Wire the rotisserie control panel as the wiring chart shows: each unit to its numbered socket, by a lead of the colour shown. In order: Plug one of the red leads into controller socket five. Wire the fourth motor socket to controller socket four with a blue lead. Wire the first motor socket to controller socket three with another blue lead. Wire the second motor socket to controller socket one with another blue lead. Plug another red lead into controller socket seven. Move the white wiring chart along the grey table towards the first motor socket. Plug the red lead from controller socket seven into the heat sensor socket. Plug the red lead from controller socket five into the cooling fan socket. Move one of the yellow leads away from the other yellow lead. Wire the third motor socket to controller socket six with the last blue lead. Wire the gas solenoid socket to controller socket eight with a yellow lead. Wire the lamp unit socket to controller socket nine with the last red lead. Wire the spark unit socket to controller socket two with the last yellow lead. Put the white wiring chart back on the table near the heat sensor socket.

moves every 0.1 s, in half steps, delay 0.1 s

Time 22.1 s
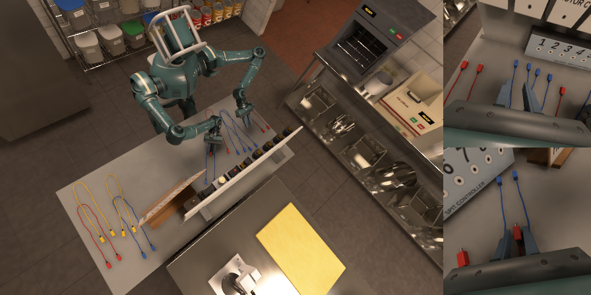C564 R539814377499568427400500501024e486748373 L596789423546568443423500437024e599737522

R500460510e502472501
R495442509500496500500e497442500
R492442501498490499500e487434494
R482454488500480500500 L488504490500504500500
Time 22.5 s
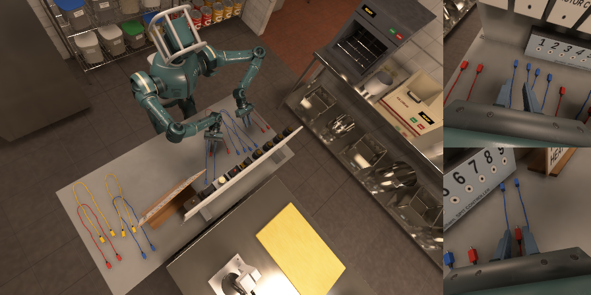C564 R538805379502568427400500497024e485738373 L596789423546568443423500437024e599738522

R475464474500470500500 L467508468500510500500
R470472467500466500500 L446516450500516500500e509490435
R468474466500464500500 L433520437500522500500e508490418
R470474467500462500500e413476461 L425522433500524500500e504496413
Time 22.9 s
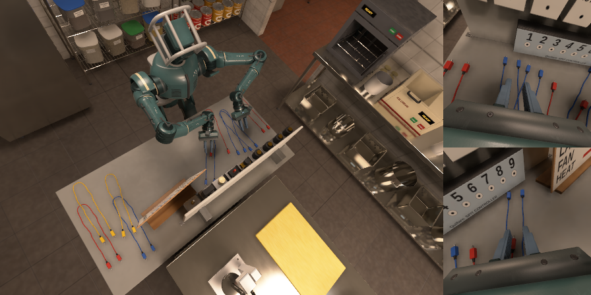C564 R533798373517568429403500477024e475732367 L588791415541568440417500443024e600737515

R468476466500462500500e404486462 L422524431500524500500e499504413
R468476466500464500500 L425526430500522500500e496508411
R467474468498464499500 L434530430500520500500e490514411
R470476473498466499500 L447536435500514500500e488516420
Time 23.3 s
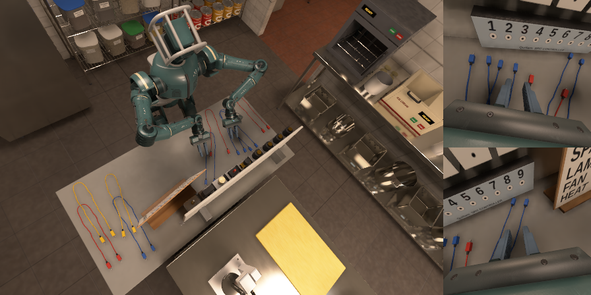C564 R527793366536568436413500451024e455727359 L572797401531568434409500458024e600737496

R475480477500472500500 L464536447
R484486484500482500500 L480528465
R492494494
L500502497
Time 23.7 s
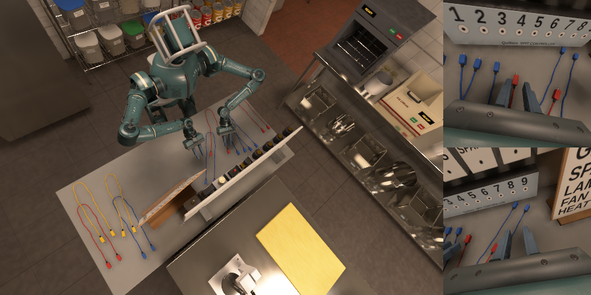C564 R522789362547568443423500437024e437725357 L565803391528568433408501462024e597741481

hold
R500500500500500500500
L505508491
L513524477499502502500
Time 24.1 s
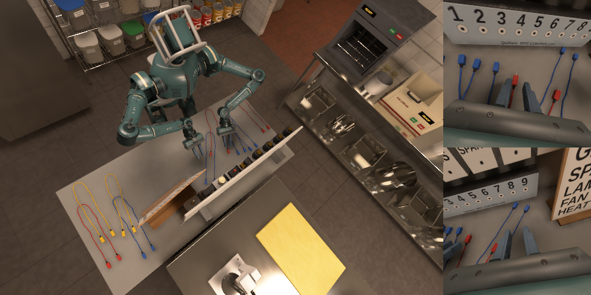C564 R522789362547568443423500437024e436725357 L566804390528568432408500462024e597742481

L516532472
L512532479
L507530488
L502530494
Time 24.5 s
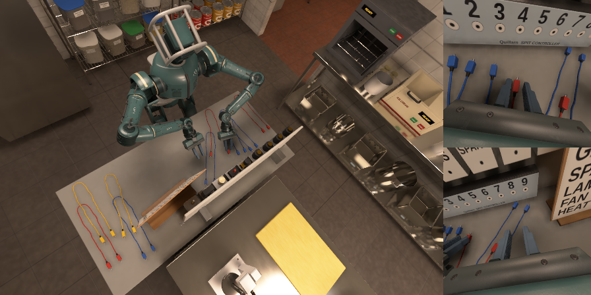C564 R522789362547568443423500437024e436725357 L568810386527568432407500463024e597745479

L501522496
hold
L500502500
hold
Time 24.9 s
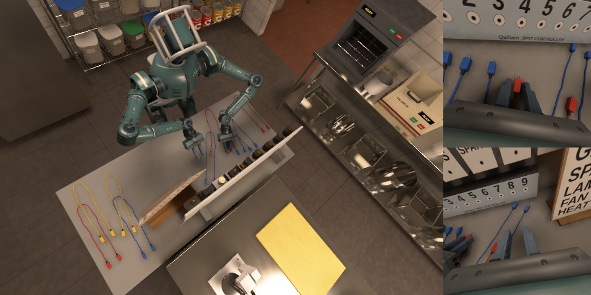C564 R522789362547568443423500437024e436725357 L569813385527568432407500463024e596748478

L502500501500500500476
hold
hold
hold
hold
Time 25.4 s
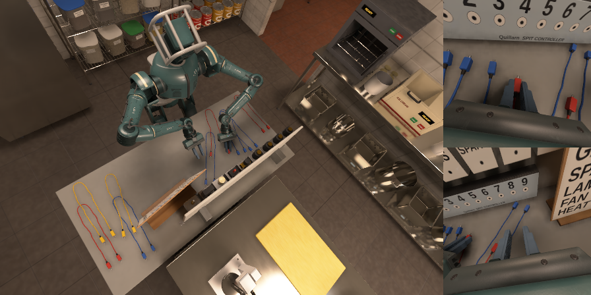C564 R522789362547568443423500437024e436725357 L569813385527568432407500463013e596748478

hold
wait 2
R480500483 L496476505e503478503
R460498464 L494454508e502464507
R441496452500500500500 L493446499502496501500e497462495
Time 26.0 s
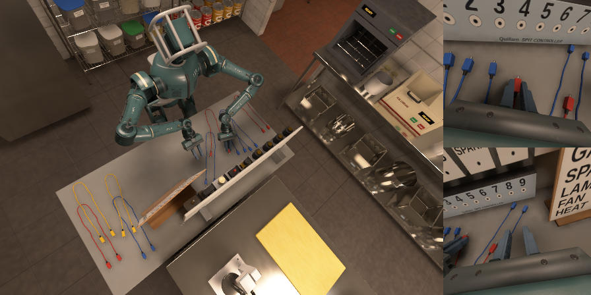C564 R518789359547568443423500437024e429726357 L568809386527568432407499463013e597744479

R435494446 L491456482502488501500
R444496451499500502500 L491474451500480500500
R457500464 L491494426501472498500
R477498481 L492504413501468498500
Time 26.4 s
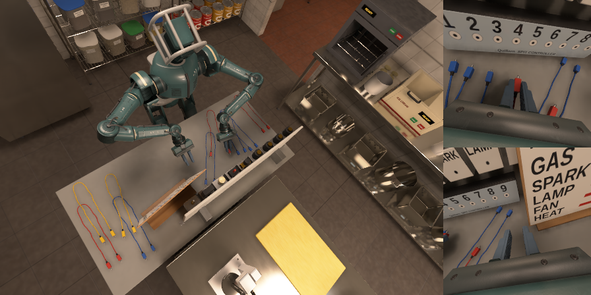C564 R507788350546568443423500436024e415728359 L567803379534568435412499453013e594741473

R491498492 L492506416500468500500
L495504428500478500500e445510431
L497502443500490500500e460506451
L500498466498496499500e476504475
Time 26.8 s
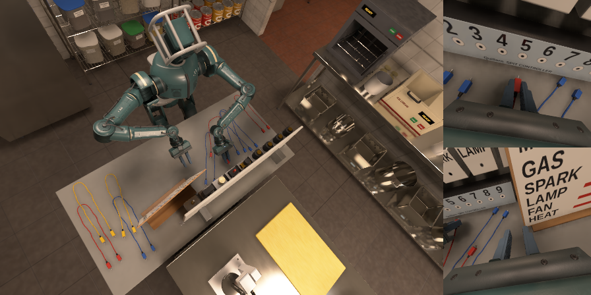C564 R505788348546568443423499436024e410730360 L565804362546569444422500437013e582745454

Le492502491
hold
hold
hold
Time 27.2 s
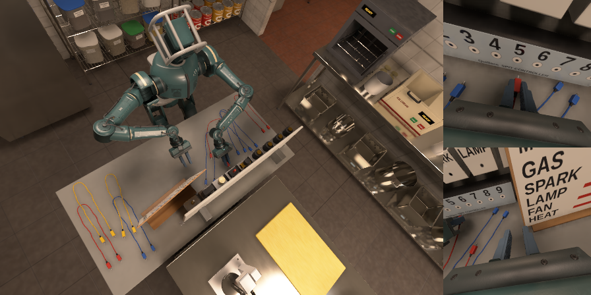C564 R505788348546568443423499437024e410729360 L565803360547568444423500436013e579745451

L511494496
L522486492
L527482489
L523486488
L520492485
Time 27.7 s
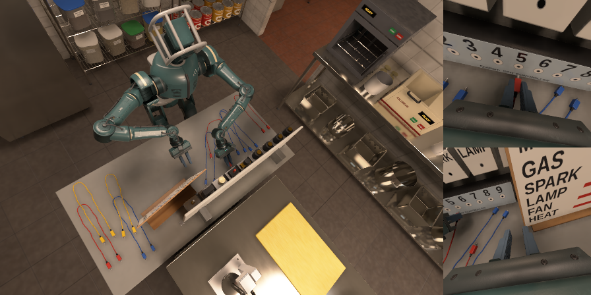C564 R505788348546568443423499437024e410730360 L569801358546568444423500436013e580744452

L516498484
L514500483
L514500483
L517502480
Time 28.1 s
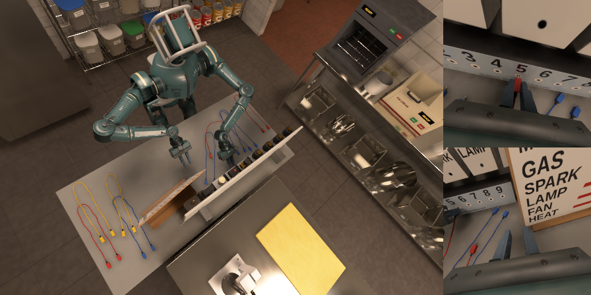C564 R505788348546568443423499437024e410730360 L572800355546568444423500437013e579744451

L521502478
L519502480
hold
R503504497
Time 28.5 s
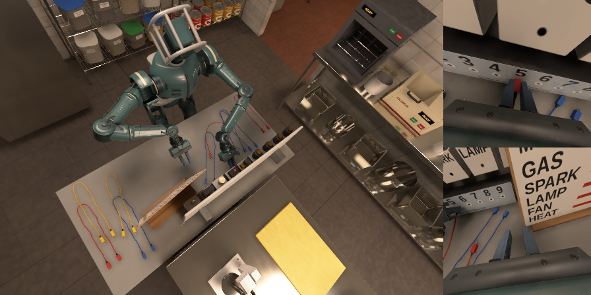C564 R505788349546568443423499437024e410730360 L573800354546569445423500436013e579745450

hold
L514502486e495492496
L508502494e500494500
L502502501
L499502502
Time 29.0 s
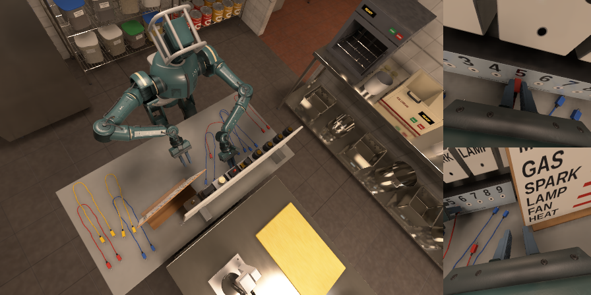C564 R505788348546568443423499437024e410730360 L573800354546569444423500437013e579744450

hold
L499500502
hold
L499500502500500500511
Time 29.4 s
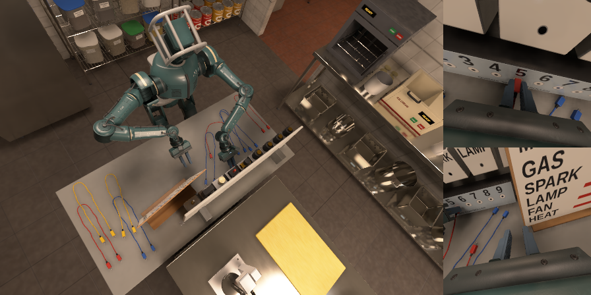C564 R505788348546568443423499437024e410730360 L573800354546568444423500436013e579744451

hold
hold
hold
L496500505
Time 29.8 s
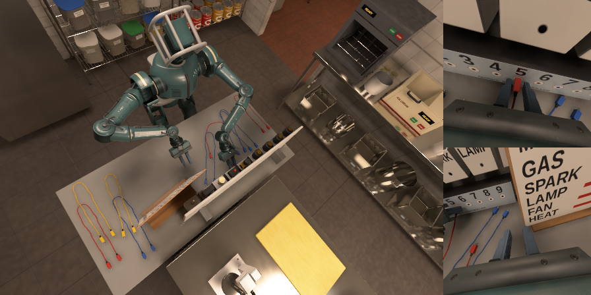C564 R505788348546568443423499437024e410730360 L573800354546568444423500436024e579744451

L480496525
L463490548
L452482564e519476524
R504500501e508490499 L453474573
